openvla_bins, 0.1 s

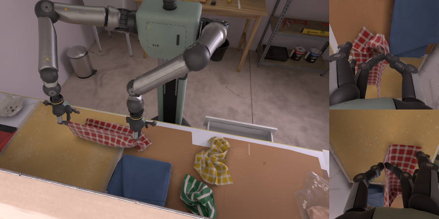R -539 67 1129, -4 71 70, 21 -68 70, 0, tips 0 -8 145, 23 77 145, 0 7 148, -23 84 143. L -137 141 1073, -3 71 70, -21 68 -70, 0, tips 0 11 143, 23 -78 145, 0 -1 146, -23 -78 145. Base. Camera 1979, 1 -61 -79

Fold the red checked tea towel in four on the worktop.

128 128 128 128 128 128 0 128 128 128 128 128 128 128 128 128 128 128 128 128 129 128 128 128 128 0 128 128 128 128 128 128 128 128 128 128 128 128 128 128 128
